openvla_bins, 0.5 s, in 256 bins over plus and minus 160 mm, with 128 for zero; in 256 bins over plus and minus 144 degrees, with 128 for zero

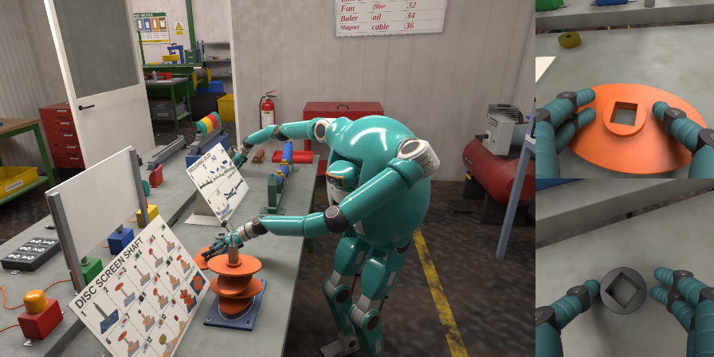R -210 -61 2188, -43 63 65, 52 -41 75, 56, tips 0 -35 146, 12 39 147, -12 36 147. L -224 282 1365, -85 47 25, 14 -25 96, 60, tips 0 39 145, 12 -39 147, -12 -39 146. Base. Camera 1580, -4 -92 -38

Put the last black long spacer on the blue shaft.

128 128 128 128 128 128 66 128 134 127 128 128 128 128 119 127 128 128 128 128 128 128 127 128 129 127 128 128 128 128 128 128 128 128 128
